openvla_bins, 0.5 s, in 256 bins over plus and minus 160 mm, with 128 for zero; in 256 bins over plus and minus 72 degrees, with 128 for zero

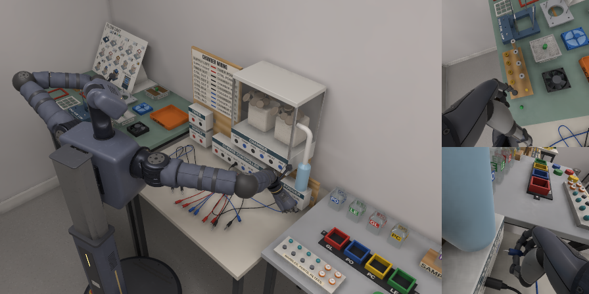R 317 280 1771, 19 51 84, 59 62 -51, 0, tips 15 37 105, 19 58 106, 7 46 62, -10 43 56, -22 41 51. L -550 -159 1967, 51 74 44, 75 -13 -65, 72, tips 15 12 123, 16 -106 124, 6 -44 74, -10 -40 66, -21 -39 60. Base. Camera 2133, 1 -79 -61

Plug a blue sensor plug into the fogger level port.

126 130 127 130 121 120 0 127 116 137 125 138 138 128 128 128 128 129 127 128 129 126 128 128 128 128 128 128 190 128 128 128 128 128 128 128 128 128 128 128 128 128 128 128 128 128 128
